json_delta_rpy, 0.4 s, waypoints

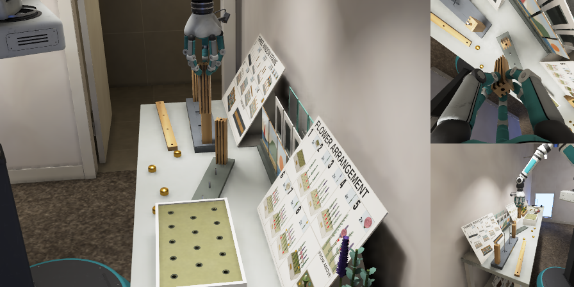R 509 -207 330, -1 -2 -100, -51 -86 2, 29, tips 0 -18 147, 22 -6 149, 14 20 149, -13 21 149, -22 -6 149. Base. Camera -77 -1439 784, 40 80 -45, 89 -45 -2

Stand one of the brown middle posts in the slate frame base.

{"arm": {"position": {"x": 57.5, "y": 136.1, "z": 18.5}, "rotation": {"roll": 0.3, "pitch": 0.1, "yaw": 5.4}, "grip": 0.09, "thumb": {"thumb_x": 0.0, "thumb_y": 10.8, "thumb_z": -5.2}, "index": {"index_x": -5.9, "index_y": 1.4, "index_z": -2.2}, "middle": {"middle_x": -3.8, "middle_y": -9.4, "middle_z": -4.1}, "ring": {"ring_x": 2.1, "ring_y": -6.1, "ring_z": -2.4}, "little": {"little_x": 6.6, "little_y": 0.8, "little_z": -2.3}}}
